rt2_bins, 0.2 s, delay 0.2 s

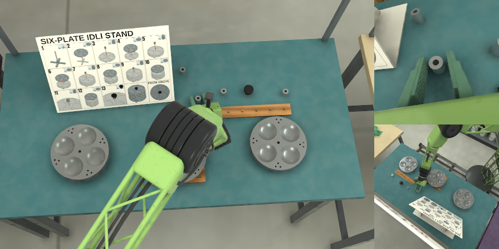R 955 449 12, 35 76 -55, 91 -42 0, 33. Base. Camera 502 -48 1497, 23 27 -93, 79 -62 1

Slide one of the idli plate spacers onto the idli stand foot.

0 128 128 128 128 128 128 231 128 128 128
